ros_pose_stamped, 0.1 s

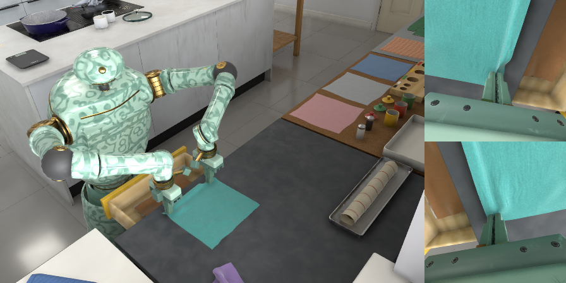R 540 -71 800, 0 -1 -100, 100 2 0, 2. L 539 131 799, 0 -1 -100, -100 -1 0, 2. Base. Camera 1297 -563 1734, -58 55 -60, 72 69 -6
right_pose: {position: {x: 0.5401, y: -0.0709, z: 0.8002}, orientation: {x: 0.701, y: 0.713, z: -0.004, w: 0.001}}
right_gripper: {position: 0.0022}
left_pose: {position: {x: 0.5385, y: 0.1308, z: 0.7991}, orientation: {x: 0.711, y: -0.703, z: 0.004, w: 0.002}}
left_gripper: {position: 0.0025}
base: {forward: 0.0000, left: 0.0000, turn_left: 0.000}

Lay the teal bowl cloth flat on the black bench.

right_pose: {position: {x: 0.5366, y: -0.0717, z: 0.7933}, orientation: {x: 0.701, y: 0.713, z: -0.004, w: 0.000}}
right_gripper: {position: 0.0132}
left_pose: {position: {x: 0.5362, y: 0.1314, z: 0.7927}, orientation: {x: 0.715, y: -0.700, z: 0.000, w: 0.005}}
left_gripper: {position: 0.0125}
